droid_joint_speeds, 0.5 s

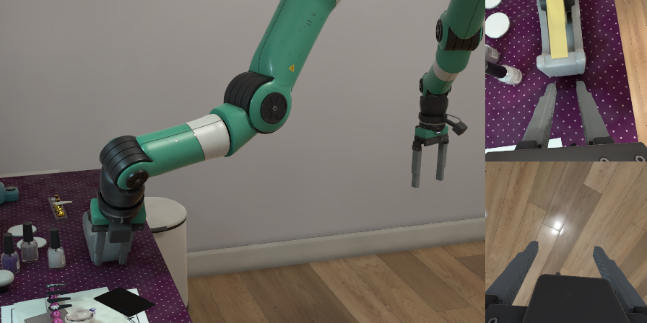R joints 36 33 22 0 -55 -36, 296 -418 657, 0 0 -100, 0 -100 0, 80. L joints 88 23 61 -148 91 -110, 140 552 771, 52 -12 -85, -34 -94 -8, 29. Torso joints 381. Base. Camera -965 1096 1344, 76 -56 -32, -59 -80 0

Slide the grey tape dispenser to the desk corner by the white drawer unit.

[0.00, 0.00, 0.00, 0.00, 0.00, 0.00, 0.00, -0.08, -0.03, 0.05, 0.02, -0.01, 0.07, 0.64, 0.000, 0.000, 0.000, 0.000]
